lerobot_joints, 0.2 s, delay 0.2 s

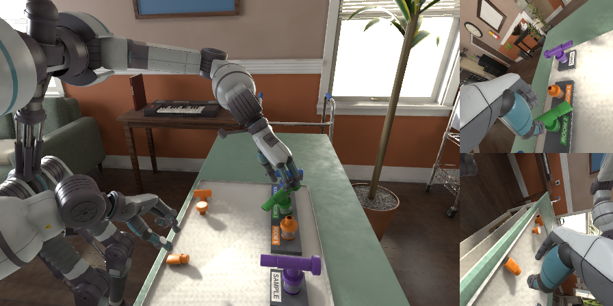R joints 3 54 -9 140 51 -45 -62, 460 -195 99, 64 0 -77, 1 100 0, 25, tips 21 27 153, 22 89 155, 9 54 92. L joints 101 36 -95 106 43 -56 32, 744 7 158, 22 20 -95, -68 73 -1, 38, tips 21 -30 153, 30 -87 154, 6 -88 154. Torso joints 485. Base. Camera 702 -713 592, -14 89 -43, 99 14 -3
{"right_j1.pos": 2.5, "right_j2.pos": 54.0, "right_j3.pos": -9.2, "right_j4.pos": 140.1, "right_j5.pos": 51.1, "right_j6.pos": -45.4, "right_j7.pos": -62.2, "right_grip.pos": 21, "right_thumb_x.pos": 21.4, "right_thumb_y.pos": 26.6, "right_thumb_z.pos": 153.4, "right_index_x.pos": 22.4, "right_index_y.pos": 89.1, "right_index_z.pos": 154.7, "right_middle_x.pos": 8.8, "right_middle_y.pos": 54.4, "right_middle_z.pos": 92.4, "left_j1.pos": 100.8, "left_j2.pos": 35.9, "left_j3.pos": -94.7, "left_j4.pos": 106.0, "left_j5.pos": 43.3, "left_j6.pos": -55.9, "left_j7.pos": 31.8, "left_grip.pos": 32, "left_thumb_x.pos": 21.5, "left_thumb_y.pos": -29.7, "left_thumb_z.pos": 152.8, "left_index_x.pos": 29.7, "left_index_y.pos": -87.1, "left_index_z.pos": 154.2, "left_middle_x.pos": 5.8, "left_middle_y.pos": -88.4, "left_middle_z.pos": 154.1, "t1.pos": 484.9, "forward.pos": 0.0, "left.pos": 0.0, "turn_left.pos": 0.0}

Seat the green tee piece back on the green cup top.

{"right_j1.pos": 2.5, "right_j2.pos": 54.0, "right_j3.pos": -9.2, "right_j4.pos": 140.1, "right_j5.pos": 51.1, "right_j6.pos": -45.4, "right_j7.pos": -62.2, "right_grip.pos": 21, "right_thumb_x.pos": 21.7, "right_thumb_y.pos": 26.9, "right_thumb_z.pos": 153.6, "right_index_x.pos": 22.4, "right_index_y.pos": 89.5, "right_index_z.pos": 154.9, "right_middle_x.pos": 8.3, "right_middle_y.pos": 54.5, "right_middle_z.pos": 92.7, "left_j1.pos": 100.6, "left_j2.pos": 35.9, "left_j3.pos": -94.7, "left_j4.pos": 105.8, "left_j5.pos": 43.0, "left_j6.pos": -55.8, "left_j7.pos": 31.9, "left_grip.pos": 35, "left_thumb_x.pos": 21.4, "left_thumb_y.pos": -26.5, "left_thumb_z.pos": 153.3, "left_index_x.pos": 29.7, "left_index_y.pos": -89.4, "left_index_z.pos": 154.5, "left_middle_x.pos": 5.8, "left_middle_y.pos": -88.9, "left_middle_z.pos": 154.2, "t1.pos": 484.9, "forward.pos": 0.0, "left.pos": -0.1, "turn_left.pos": 0.0}
